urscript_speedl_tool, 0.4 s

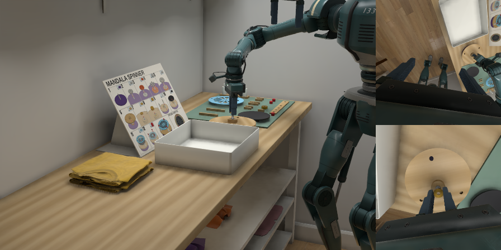R 182 575 2191, 0 100 1, -16 -1 99, 23. L 326 190 1892, 0 100 0, -52 0 86, 110. Base. Camera 668, 0 28 96, 100 0 0

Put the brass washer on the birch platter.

speedl(in_tool([0.005, 0.000, 0.039, 0.00, 0.00, 0.00]), a=5) # right
rq_move(255) # right
speedl(in_tool([0.000, 0.000, 0.000, 0.00, 0.00, 0.00]), a=5) # left
rq_move(0) # left
set_base([0.000, 0.000, 0.000])
